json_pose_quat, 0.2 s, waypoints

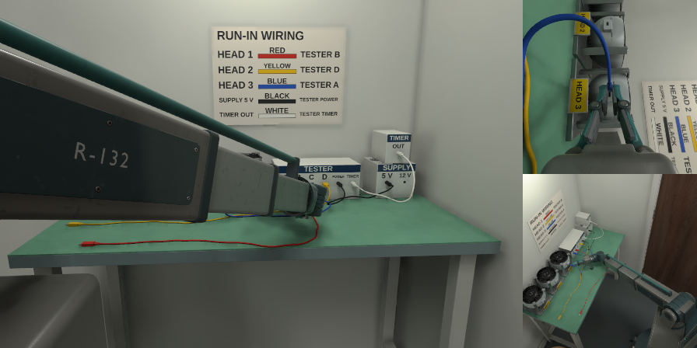R 858 -218 84, 72 70 2, -3 0 100, 7. Base. Camera -69 -225 313, 97 -5 -22, -5 -100 -1
{"arm": {"position": [0.858, -0.218, 0.084], "rotation": [0.285, 0.266, 0.647, 0.655], "gripper": 0.007}, "base": [0.000, 0.000, 0.000]}

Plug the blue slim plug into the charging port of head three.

{"arm": {"position": [0.877, -0.223, 0.084], "rotation": [0.281, 0.265, 0.650, 0.654], "gripper": 0.000}, "base": [-0.001, 0.000, 0.000]}
